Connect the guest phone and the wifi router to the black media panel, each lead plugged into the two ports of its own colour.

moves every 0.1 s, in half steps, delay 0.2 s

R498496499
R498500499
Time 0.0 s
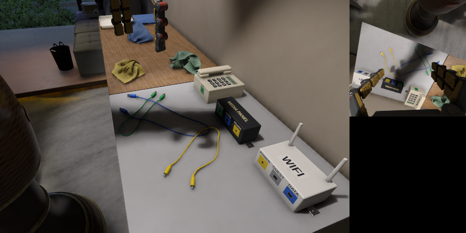C539 R481539363500600500435500576132e402403348

R496510499e506514502
R496522501e504528501
R496534501e501540503
R497542501e506546502
R498552499e511550504
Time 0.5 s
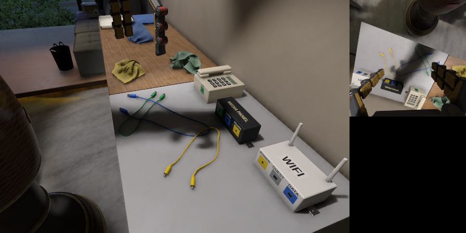C539 R481541363500600500435500576132e402405348

R498548499e510548503
R498540499e506546502
R498536499e502544501
R496540499e504546501
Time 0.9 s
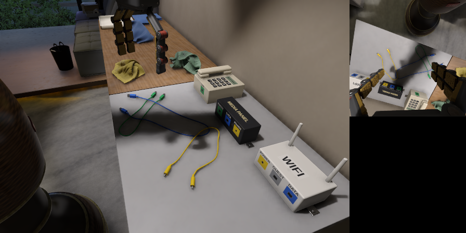C539 R481552363500600500435500576132e403415348

R498542499e506546502
R497538501e504544501
R497538501e503544503
R498538499e504544501
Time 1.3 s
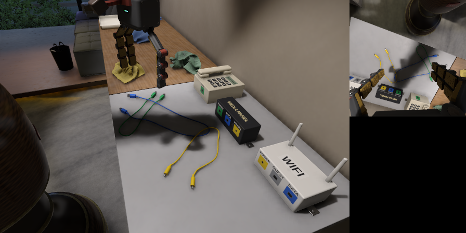C539 R481561363500600500435500576132e403424348

R498540499e506544502
R498538499e504544501
R496540501e504544501
R496536499e502544501
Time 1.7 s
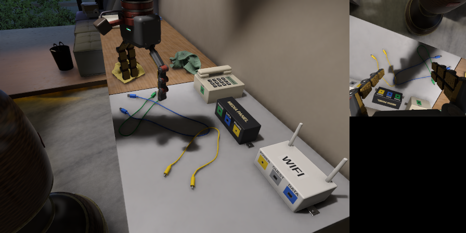C539 R481569363500600500435500576132e403432348

R498536499e504544501
R498538499e504544501
R497534501e503542503
R497524501e497538501
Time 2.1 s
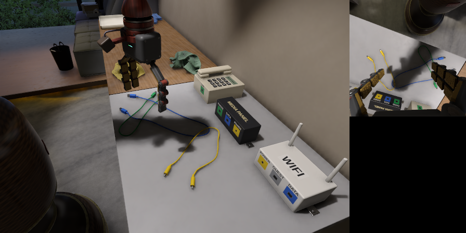C539 R481578363500600500435500576132e403441348

hold
R498500499
hold
hold
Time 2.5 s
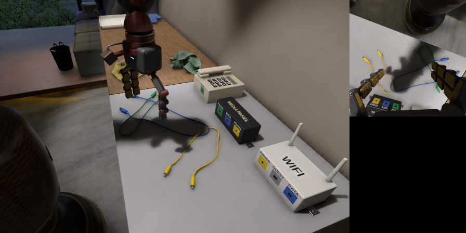C539 R481584363500600500435500576132e402448348

hold
R495500509500492500460
R492500519499484502460
R489502528499474502460
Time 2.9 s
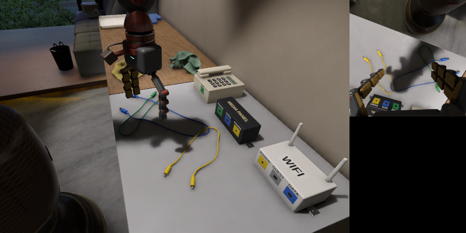C539 R482584363500600500435500576132e402448348

R489502534499468504500
R488504538499462504500
R488502540499460504460
R487502542501460504460
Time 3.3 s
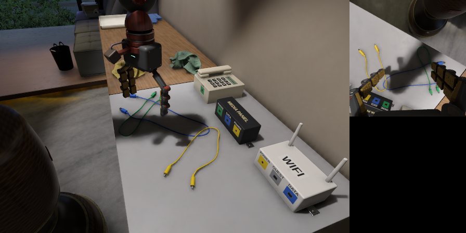C539 R480584368498600499423500564129e403448351

R487502542501460504460
R488504540501460504460
R488504540501460504460
R488504540501460504460
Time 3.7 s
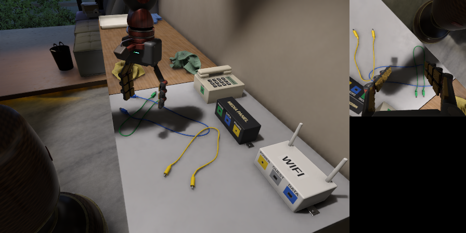C539 R478586377496600497408497540096e404449355

R488504540502460507460
R488504540502460507462
R488504540503460505500
R488504540503458505500
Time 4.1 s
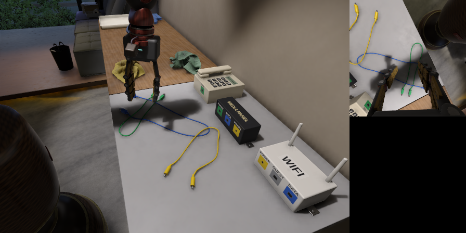C539 R476587385493600496401493511059e406451359

R486504540502458507500
R488506540502460507500
R489506541505460506500
R488506538505460506500
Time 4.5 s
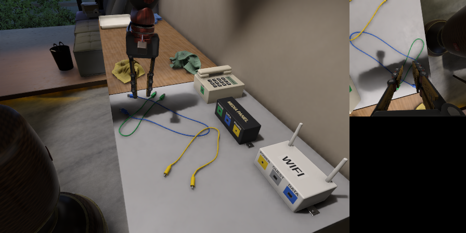C539 R473588394490599494402489482030e408453364

R488504538504460508500
R488504540504460508500
R488506540504460508500
R488508538506460506500
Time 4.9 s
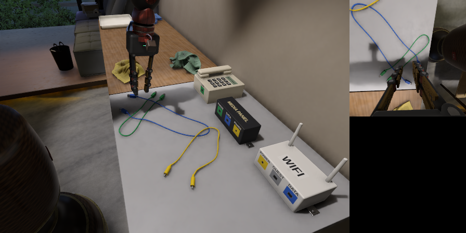C539 R471590402487599493412485454030e409455368

R490506539506460506500
R488506538506460508500
R488506540506460508500
R488508538506462508500
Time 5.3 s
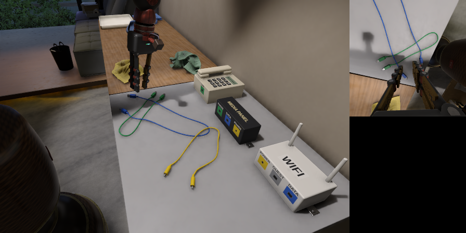C539 R469592411484598492430483431030e411458373

R488508538506462508500
R489508536506462506500
R489510534506464506500
R490512526506470506500
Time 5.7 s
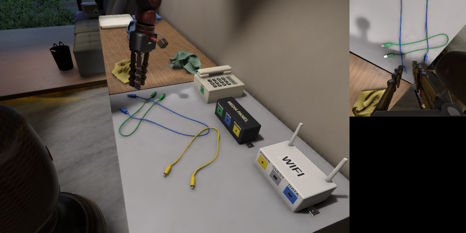C539 R467594419481598490453482414030e413461379

R490514520505476506500
R493512508503486503500
R496510501
hold
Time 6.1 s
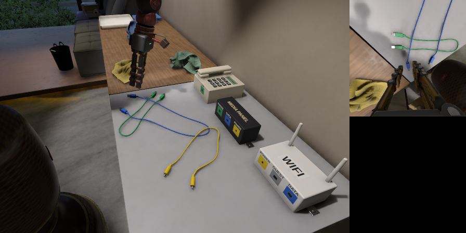C539 R465597425479597489475484405030e414464383

R499502497
hold
hold
hold
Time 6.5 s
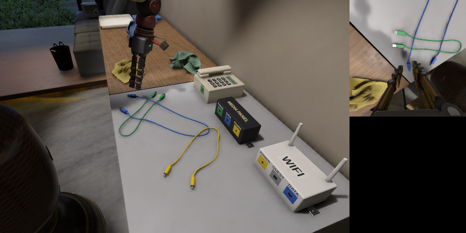C539 R465599426479597489477484404030e415465384

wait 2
R499494496
hold
R499494496
R499496497
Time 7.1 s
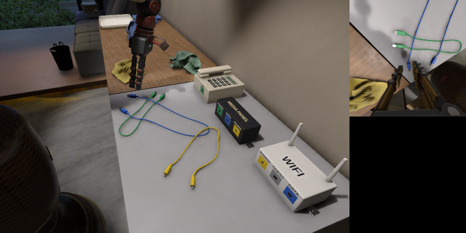C539 R465599426479597489477484404030e415465384

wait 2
R499508496500496500500
R499522491500494500500
R497532489499494502500
R497534489499494502500
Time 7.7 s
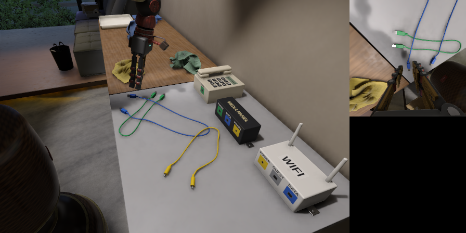C539 R465599425479597489478484404030e415465384

R496530492
R495524494
R495514496
R497506497
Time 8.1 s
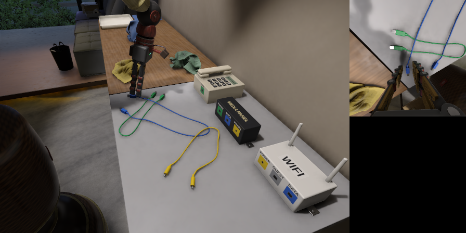C539 R464606424478597487481483403030e417468386

R499500497
hold
hold
hold
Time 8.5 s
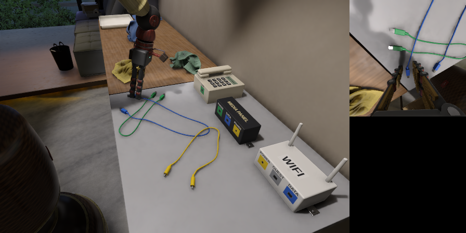C539 R464609423479597487481483403030e418469386

R499500497
R499502497
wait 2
R500500500
R500502500
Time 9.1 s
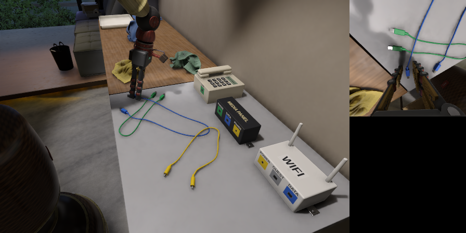C539 R464610423479597487481483403030e418470386

hold
R499502497
R499502496500498500500
R499502496
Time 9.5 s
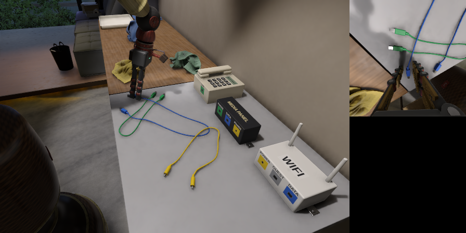C539 R464610424479597488481484403030e418470386

R499502496500500500500
hold
R495498496
R493494496500500500480
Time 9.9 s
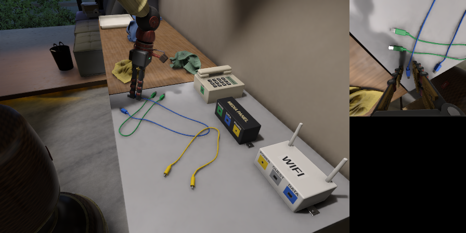C539 R464610424479597488482484403030e418470386

hold
hold
hold
hold
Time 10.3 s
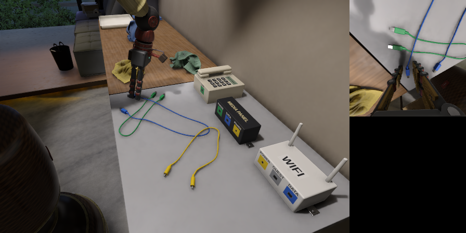C539 R463609423479597488482484403030e418469386

hold
hold
hold
R499496497500500500494
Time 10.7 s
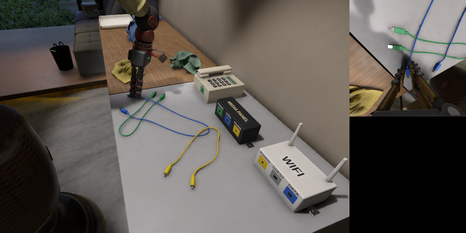C539 R463609423479597488482484403012e418469386

R499496497500500500494
R499498497500500500494
hold
hold
R500496500
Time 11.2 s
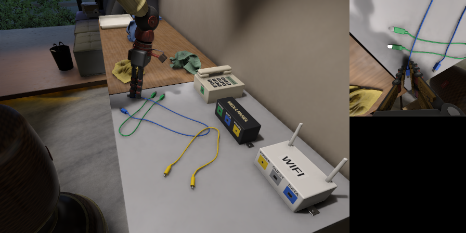C539 R463609423479597488482484403011e418469386

hold
hold
hold
R499480497499504497500
R499462497495508494500
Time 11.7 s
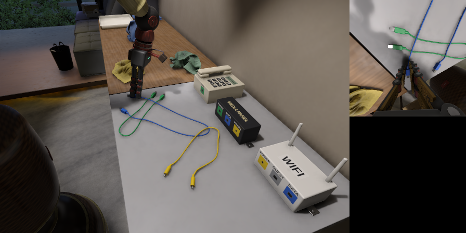C539 R463609423479597488482484403011e418469386

R498450499488516490500
R498452499483524486500
R503454499480528483500
R506456495481528481500
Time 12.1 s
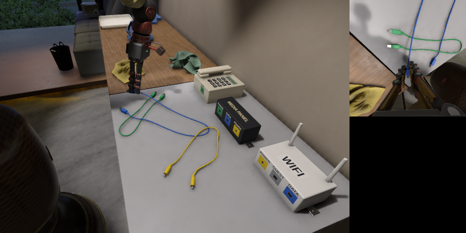C539 R463602423483597484473480406011e414466385

R512456489481528481500
R517460484483530480500
R524466478483530480500
R526470477484528478500
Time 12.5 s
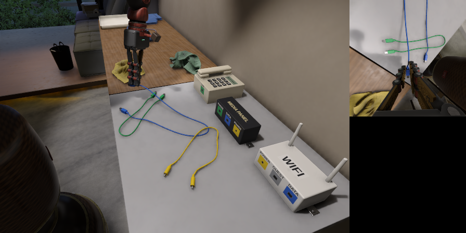C539 R464594422491596474451473417011e409462386

R527476473484528478500
R529478473484528476500
R530484470484528476500
R532486470485528474500
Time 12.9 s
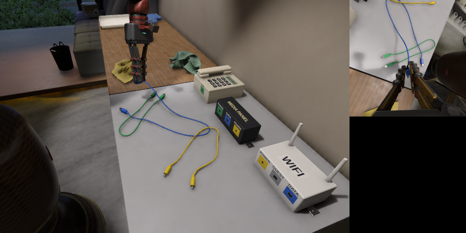C539 R470589417499593464431474432011e408461386

R532488470485526472500
R532488470487526473500
R530492470487526473500
R532494470488526471500
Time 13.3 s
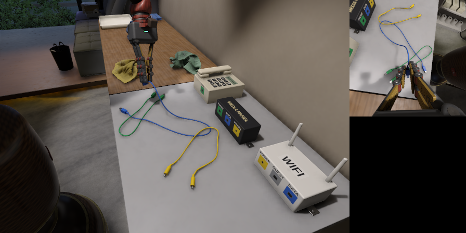C539 R477586412508589454415482450010e409462386

R532496470489524469500
R534494471491524470500
R533498468491524470500
R533500468493524469500
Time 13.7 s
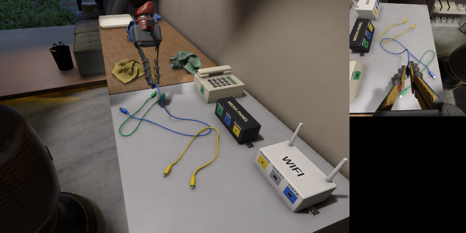C539 R483586406516582445406497467010e410464388

R533504468491522468500
R532502470493522469500
R532506470494522467500
R533506468494520465500
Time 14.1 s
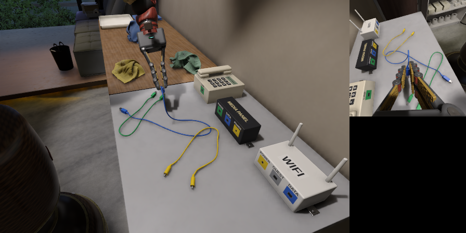C539 R491586400523574437403517483010e413468389

R533510468494520467500
R532512470494520465500
R532514470494518465500
R530514470494516465500
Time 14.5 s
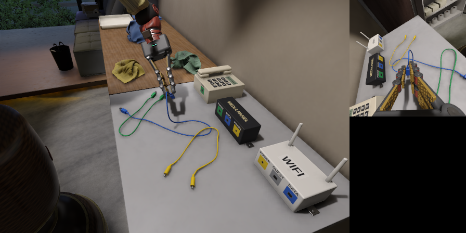C539 R497588394530565430408539497010e416473391

R530516472497516463500
R530518472497516463500
R530520472497514461500
R530518472497514461500
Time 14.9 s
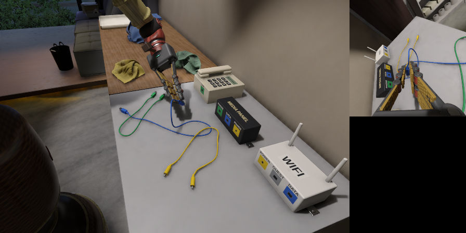C539 R504592389536555424421561506010e421480393

R530520472499512462500
R532518472499512462500
R530520472499510462500
R531520474499510462500
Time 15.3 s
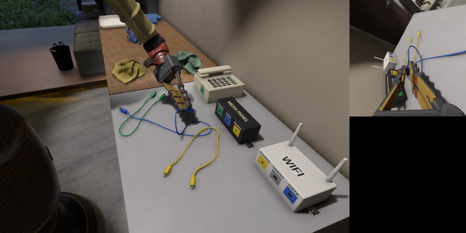C539 R511597383541543420441580513010e426488395

R531520474500508460500
R531520474500508460500
R532520477499506462500
R533518481501504465500
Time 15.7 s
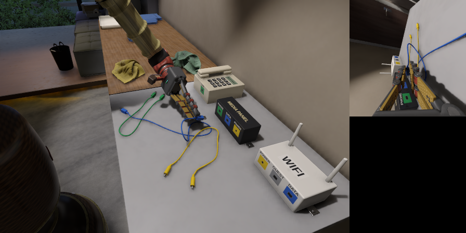C539 R517601378545531416466593516010e431498395

R531514487501502469500
R527510494499502477500
R521506500500500485500
R512502502500500494500
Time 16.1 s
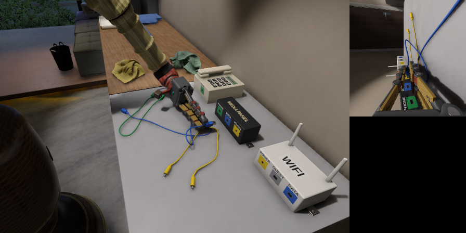C539 R524605374548520415490598517010e436509395

R506496502
hold
R500498500
hold
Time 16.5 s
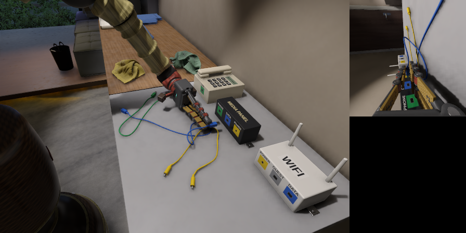C539 R527606375549517414494598516010e438514396

hold
hold
hold
hold
hold
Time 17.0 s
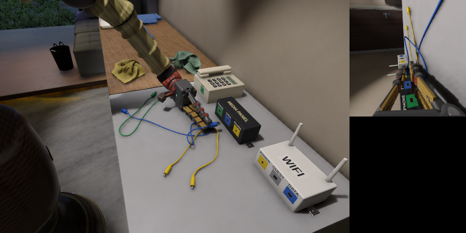C539 R527606375549517414494598516010e438514396

hold
hold
R506496502
R513494506498500499500
R518494510496500501500
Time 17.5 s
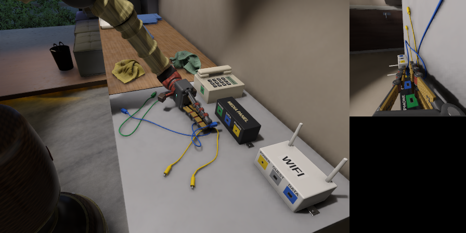C539 R527606375549517414494598516010e438514396

R518494510496500501500
R517494507
R517494507498500499500
R515494507
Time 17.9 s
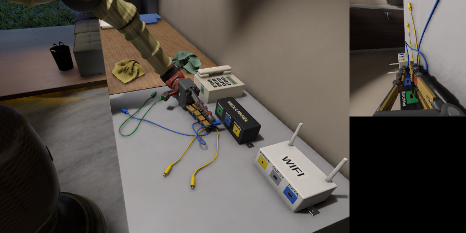C539 R530606377548516414493599514010e439517397

R511496505498500499500
R508496502
R506498500
R506496500
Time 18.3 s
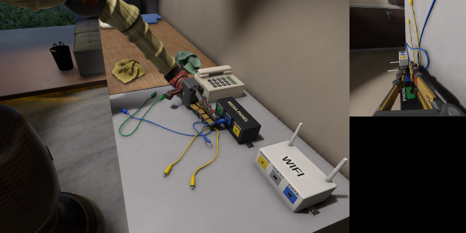C539 R534605378548514413494599513010e441519397

R508496500
hold
hold
hold
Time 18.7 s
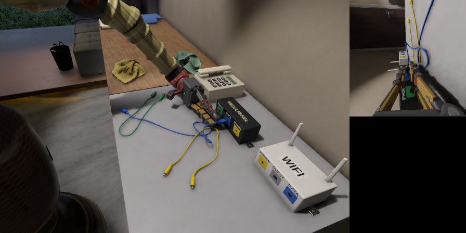C539 R534606379548514413494599512010e441521397

hold
R508496500498498499500
R506496500496498499500
R506496500495498496500
R506496500495498496500
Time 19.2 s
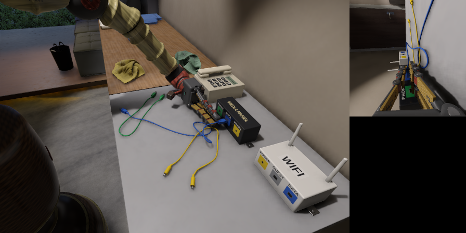C539 R534606379547513413494599511010e441521398

R506496500494498498500
R506496500496498499500
hold
hold
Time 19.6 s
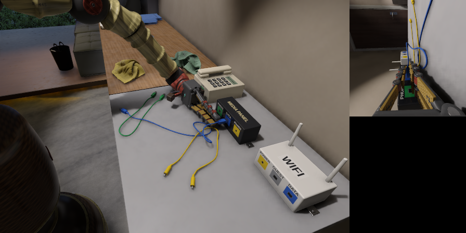C539 R534606379547508412495600507010e442524398

R506494500508498502500
R506492500513498504500
R506492500515496505500
R506492500512496502500
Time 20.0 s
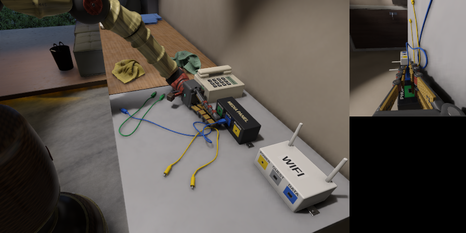C539 R535606379547511412494599509010e442524398

R506492500508498500500
R506492500508498500500
R506492500510498501500
R506492500510498501500
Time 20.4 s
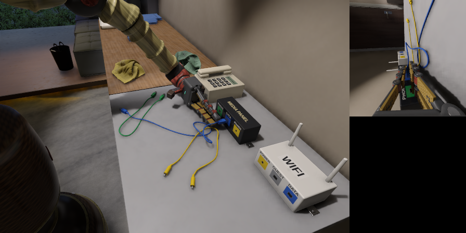C539 R535606379547517414492598515010e441519397

hold
hold
R510492501506498500500
R512492502508498500500
